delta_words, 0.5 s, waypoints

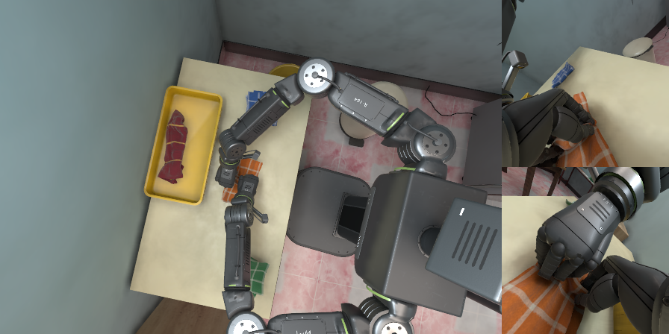R -70 981 34, 0 100 -1, -27 -1 -96, 1, tips 12 27 105, 18 41 105, 4 40 106, -11 39 102, -24 40 92. L 3 982 13, 0 100 1, -26 1 -97, 0, tips 11 -31 104, 18 -42 105, 2 -43 105, -11 -39 102, -24 -40 92. Base. Camera 995, 0 100 8, 100 0 0

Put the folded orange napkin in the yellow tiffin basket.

R up 16 tipaway 0 close 1t504532485i497482491m500490494r500501500l500500500 L up 16 tipaway 0 open 1t505470484i498516492m502509495r500500500l500499500 B500500500
